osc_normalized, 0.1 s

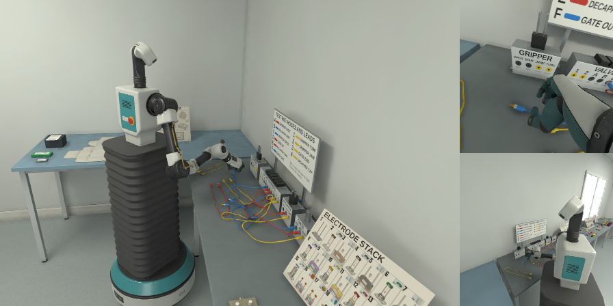R 407 -361 52, 34 27 -90, 65 -76 2, 12, tips 17 28 106, 18 66 108, 6 44 74, -10 40 66, -21 39 59. Base. Camera -976 -1381 846, 74 57 -37, 62 -78 4

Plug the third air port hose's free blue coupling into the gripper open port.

[0.008, 0.017, -0.018, 0.006, 0.008, 0.021, 0.74, 0.000, 0.000, 0.000, 0.000, 0.000, 0.000, 0.000, 0.000, 0.000, 0.000, 0.000, 0.000, 0.000, 0.000, 0.000, 0.000, 0.000, 0.000]
